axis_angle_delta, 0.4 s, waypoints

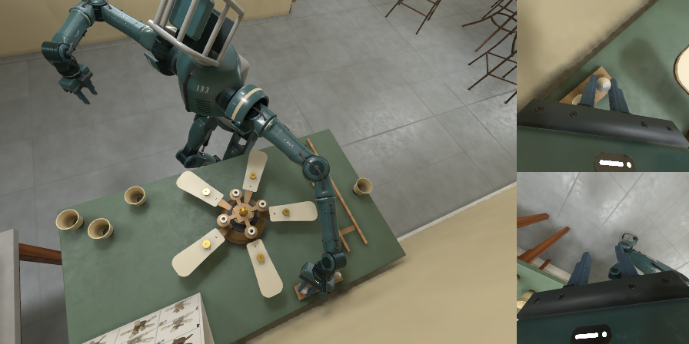R 372 -356 195, 0 0 -100, -91 -42 0, 44. L 354 783 54, 49 9 -87, 16 -99 -1, 22. Base. Camera 519 558 1024, -39 -20 -90, -64 76 11

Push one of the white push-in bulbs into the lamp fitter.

right position: 0.0 0.0 0.0
left position: 0.5 -11.0 8.1; rotation: -0.02 -0.01 -1.00 23.7; gripper: 0.0
base: 0.0 0.0 0.0
